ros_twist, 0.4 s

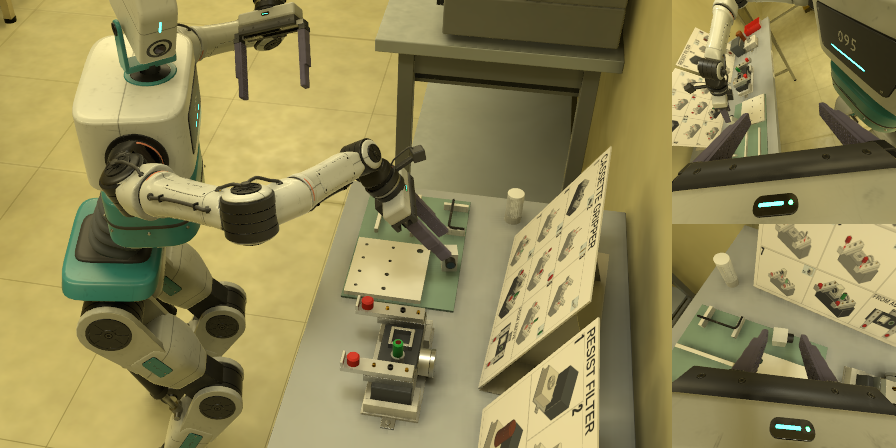R 620 -226 75, 61 -3 -79, -5 -100 0, 58. L 303 60 261, 1 -78 -63, -92 25 -32, 128. Base. Camera 368 -1552 1269, 3 76 -65, 100 -5 -2

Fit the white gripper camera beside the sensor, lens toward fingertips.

right_twist: {linear: {x: 0.028, y: -0.001, z: -0.050}, angular: {x: 0.00, y: 0.00, z: 0.02}}
right_gripper: {position: 0.058}
left_twist: {linear: {x: 0.000, y: 0.000, z: 0.000}, angular: {x: 0.00, y: 0.00, z: 0.00}}
left_gripper: {position: 0.128}
cmd_vel: {linear: {x: 0.000, y: 0.000}, angular: {z: 0.000}}
